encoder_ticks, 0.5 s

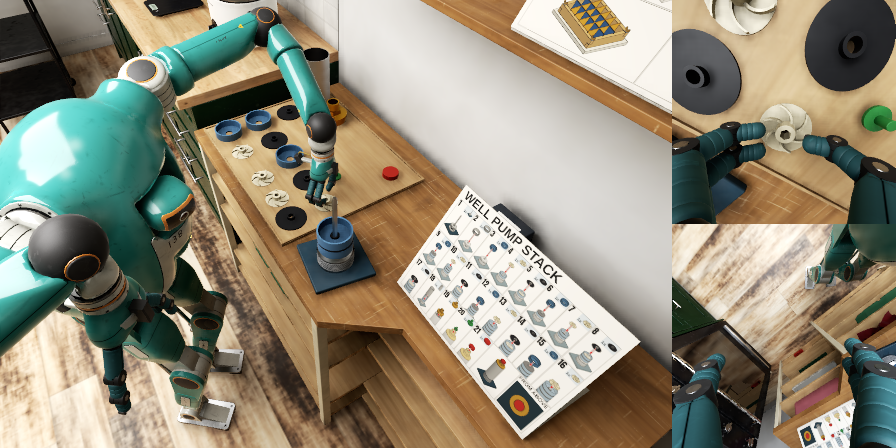R joints -14 104 61 126 -57 108 138, 254 -360 1135, 0 -1 -100, 0 100 -1, 126, tips 0 -75 146, 12 74 147, -12 74 147. L joints 94 72 -101 110 -91 60 126, 430 267 837, 1 -1 -100, 36 93 0, 35, tips 0 27 129, 12 -26 130, -12 -25 130. Torso joints 469. Base. Camera 558 -613 1730, -7 66 -75, 99 10 -1
1894,3236,2740,3481,1404,3278,3622,126,0,-75,146,12,74,147,-12,74,147,3116,2870,895,3304,1012,2734,3480,35,0,27,129,12,-26,130,-12,-25,130,469,0,0,2048

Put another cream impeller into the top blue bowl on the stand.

1894,3237,2740,3480,1404,3278,3622,126,0,-75,146,12,74,147,-12,74,147,3088,2845,891,3277,990,2711,3482,35,0,27,129,12,-26,130,-12,-26,130,469,0,0,2048
